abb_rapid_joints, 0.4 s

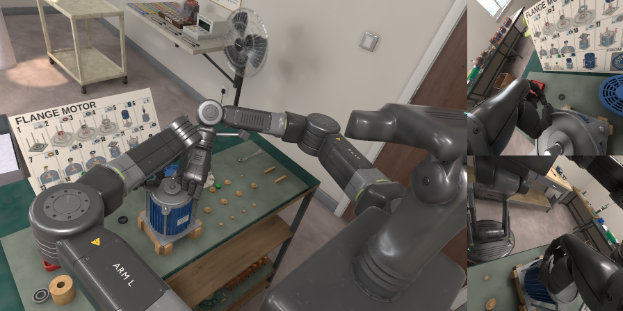R joints 88 26 -85 80 124 -85 -78, 433 -45 1044, 0 2 -100, -66 76 1, 0, tips 19 35 107, 20 55 108, 6 45 63, -10 43 56, -22 42 51. L joints 95 14 -94 85 65 -102 114, 529 55 1043, -5 -6 -100, -69 -72 7, 0, tips 18 -36 106, 20 -56 107, 7 -45 63, -10 -43 56, -22 -42 51. Torso joints 349. Base. Camera -4 337 1664, 52 -59 -62, -64 -75 17
T_ROB_R: MoveAbsJ [88.2,26.0,-84.7,80.0,123.8,-84.5,-78.1], vmax, fine, tool0;
T_ROB_R: g_MoveTo 0.3;
T_ROB_R: Set_thumb [18.9,34.9,106.7];
T_ROB_R: Set_index [19.6,55.1,107.7];
T_ROB_R: Set_middle [6.4,45.3,63.0];
T_ROB_R: Set_ring [-9.7,43.3,55.8];
T_ROB_R: Set_little [-22.1,41.8,51.4];
T_ROB_L: MoveAbsJ [95.3,13.8,-93.6,84.8,65.0,-101.9,114.3], vmax, fine, tool0;
T_ROB_L: g_MoveTo 0.0;
T_ROB_L: Set_thumb [17.7,-35.5,106.3];
T_ROB_L: Set_index [20.1,-55.7,107.5];
T_ROB_L: Set_middle [6.5,-45.3,62.6];
T_ROB_L: Set_ring [-10.0,-43.3,55.7];
T_ROB_L: Set_little [-22.0,-42.2,51.1];
Set_torso [348.7];
Set_base [0.0,0.0,0.0];

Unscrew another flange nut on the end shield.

T_ROB_R: MoveAbsJ [87.6,31.3,-84.7,86.5,121.2,-74.6,-63.5], vmax, fine, tool0;
T_ROB_R: g_MoveTo 0.0;
T_ROB_R: Set_thumb [18.8,33.9,106.6];
T_ROB_R: Set_index [19.6,56.1,107.6];
T_ROB_R: Set_middle [6.4,45.4,62.9];
T_ROB_R: Set_ring [-9.8,43.5,55.4];
T_ROB_R: Set_little [-21.8,41.9,51.4];
T_ROB_L: MoveAbsJ [95.3,17.8,-93.8,89.8,62.6,-94.3,101.1], vmax, fine, tool0;
T_ROB_L: Set_thumb [17.7,-34.5,106.3];
T_ROB_L: Set_index [20.8,-55.8,107.5];
T_ROB_L: Set_middle [6.5,-45.3,62.5];
T_ROB_L: Set_ring [-10.1,-43.5,55.4];
T_ROB_L: Set_little [-21.3,-41.5,51.8];
Set_base [0.1,0.0,0.0];
